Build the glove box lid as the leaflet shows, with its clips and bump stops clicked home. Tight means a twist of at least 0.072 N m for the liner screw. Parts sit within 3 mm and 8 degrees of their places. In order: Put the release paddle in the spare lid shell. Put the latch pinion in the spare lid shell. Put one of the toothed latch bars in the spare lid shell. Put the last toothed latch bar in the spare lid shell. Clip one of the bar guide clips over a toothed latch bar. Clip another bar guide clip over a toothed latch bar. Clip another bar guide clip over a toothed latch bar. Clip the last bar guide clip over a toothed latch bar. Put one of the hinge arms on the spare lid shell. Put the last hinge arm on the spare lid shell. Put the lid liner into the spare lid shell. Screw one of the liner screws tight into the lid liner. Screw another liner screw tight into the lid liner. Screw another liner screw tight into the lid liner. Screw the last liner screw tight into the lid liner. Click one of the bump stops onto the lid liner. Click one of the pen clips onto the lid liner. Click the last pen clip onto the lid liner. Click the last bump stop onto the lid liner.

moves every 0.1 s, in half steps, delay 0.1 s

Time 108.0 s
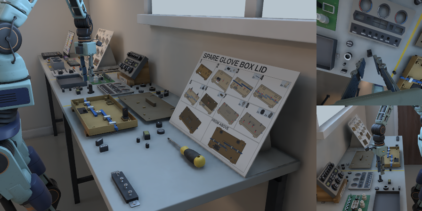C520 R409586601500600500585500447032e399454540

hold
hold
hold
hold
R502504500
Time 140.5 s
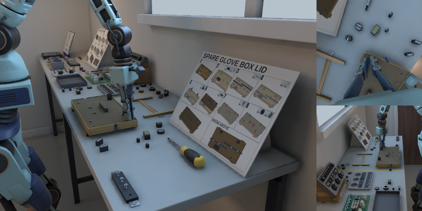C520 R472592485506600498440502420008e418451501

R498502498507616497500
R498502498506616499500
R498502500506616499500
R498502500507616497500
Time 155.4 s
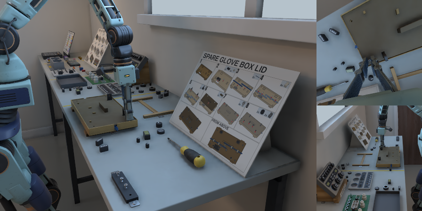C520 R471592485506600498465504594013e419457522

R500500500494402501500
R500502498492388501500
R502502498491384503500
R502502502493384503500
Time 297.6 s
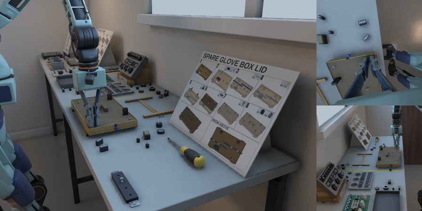C520 R442592471500600500413500450007e405458519

R500500500500512500500
R500500500500518500500
R500500502500518500500
R500500502500518500500
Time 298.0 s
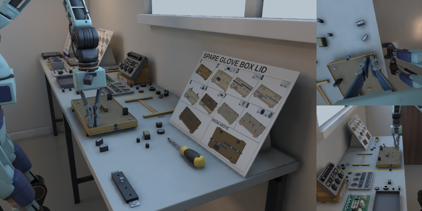C520 R442592471500600500409500459007e405458520

R500500502500518500500
R500500500500518500500
R500500500500518500500
R500500500500516500500
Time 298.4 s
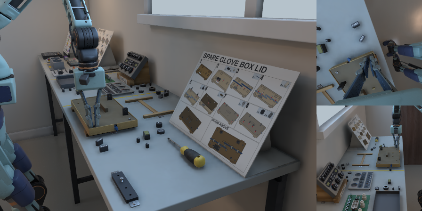C520 R442592471500600500404500471008e406459521

R500500500500512500500
R500500500500496500500
hold
hold
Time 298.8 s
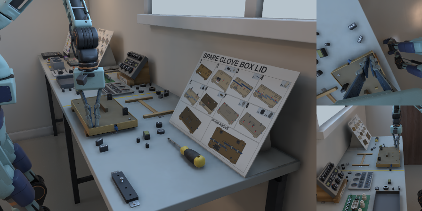C520 R442592471500600500403500474008e406459521

hold
hold
R500500500500508500500
R500500500500516500500
R500500500500522500500
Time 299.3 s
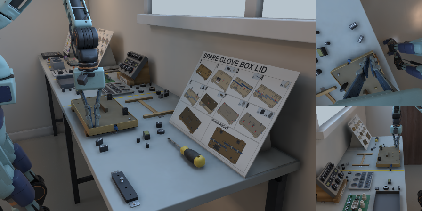C520 R442592471500600500403500478008e406460522

R500500500500524500500
R500500500500522500500
R500500500500520500500
R500500500500516500500
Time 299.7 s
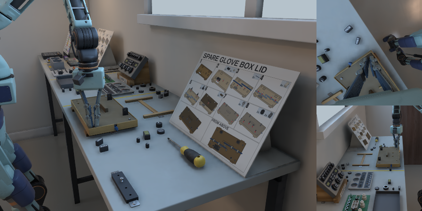C520 R442592471500600500400500494008e406461523

R500500500500510500500
hold
R500500500500502500510
R500500500500500500505
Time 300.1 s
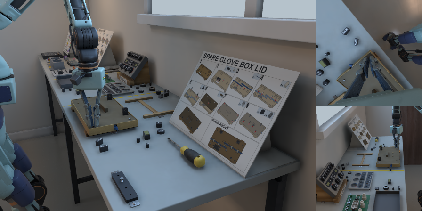C520 R442592471500600500400500500008e406461524

hold
R500500500
hold
hold
R500492500
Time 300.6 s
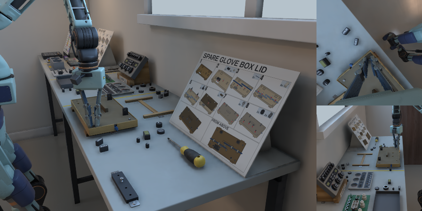C520 R442592471500600500400500500013e406461524

R500480498
R504466490500494500500
R509456479500486500500
R524460449500472500500
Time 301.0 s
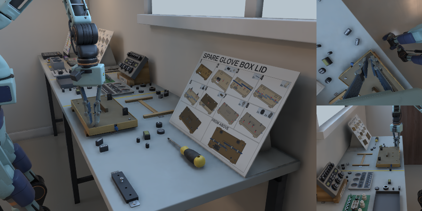C520 R443586470500600500400500496013e403458523

R535472422500460500505e526508451
R544486402500448500500
R550496392500438500500
R552500389500434500500
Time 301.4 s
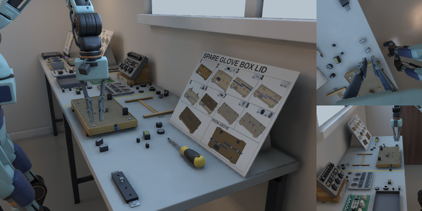C520 R451581452500600500407500464018e411461508

R550500390500430498500
R550500390498428498500
R550500390498430498500e526546413
R552500391500432498500e522554410
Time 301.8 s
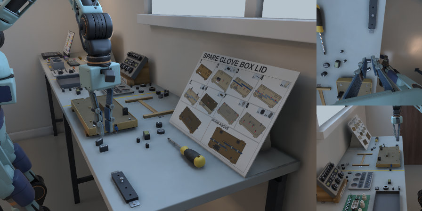C520 R461581428499600500438499422018e418470488

R550502392500434498500e517560406
R546510400498444498500
R542520412498454498500
R530536438498466498500
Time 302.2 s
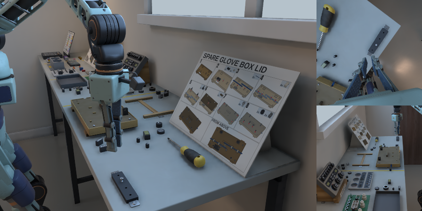C520 R471583405499600500479500402018e421486467

R518544466499478496500
R510536487499488496500
R505524497
R502512500
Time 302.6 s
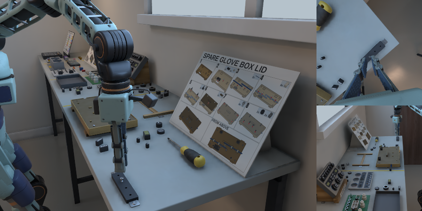C520 R475591398500600500494500400018e422493462

R500504502
hold
hold
hold
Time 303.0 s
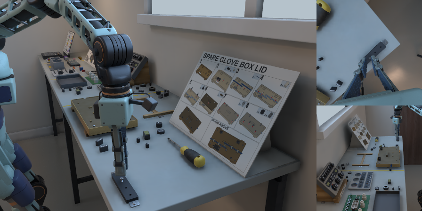C520 R475592398500600500494500400018e422492462

R500506500
R500512500
R498520500
R498524498500502500500
R498522498
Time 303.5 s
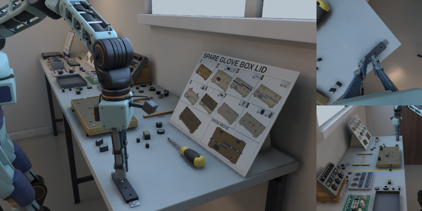C520 R474595398500600500494500400018e422494462

R500514500
R500506500
R500502500
hold
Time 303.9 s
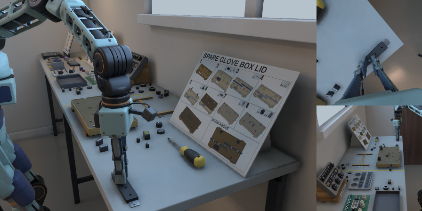C520 R474597398500600500493500400018e422495461

hold
R500500500500500500482
hold
hold
hold
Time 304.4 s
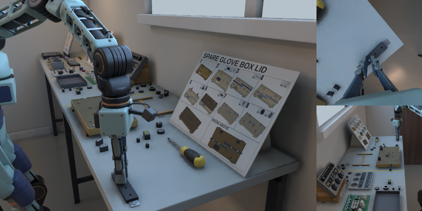C520 R474597398500600500493500400009e422495461

hold
hold
hold
hold
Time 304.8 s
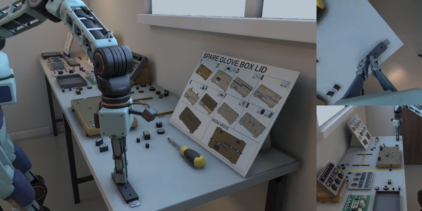C520 R474597398500600500493500400008e422495461

R500490500
R500480500
R500462502500494500500
R497446508500488502500
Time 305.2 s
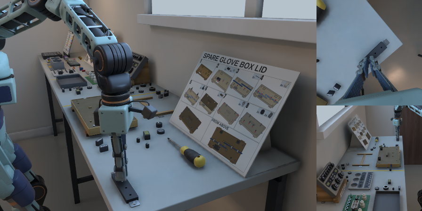C520 R474595398500600500494500400008e422493462

R487434528500476502500
R475434553500462500500e484420550
R461454579500450500500
R452478600500442502500
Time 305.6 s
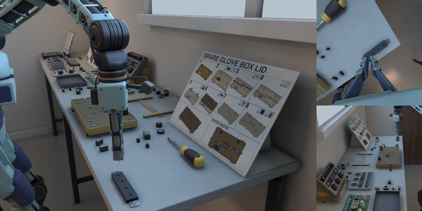C520 R471581406501600500516499401008e417476472

R450494608500436502500
R450498610502432502500
R448500609502428502500
R449500605502426502500
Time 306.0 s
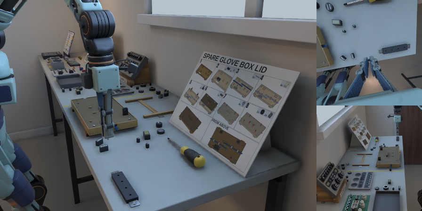C520 R460579429501600500561499421008e407459484

R451500602502426502500
R452500600500426502500e452456535
R452500598500426500500e452460533
R454498596502426500500
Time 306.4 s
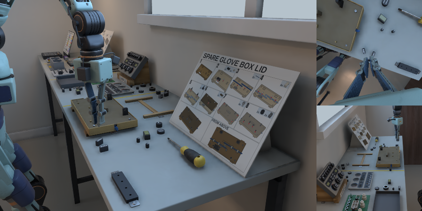C520 R449580452500600499594499467008e396448491

R455500594502426502500
R454500596502426502500
R456500598502426502500
R454500596500426500500
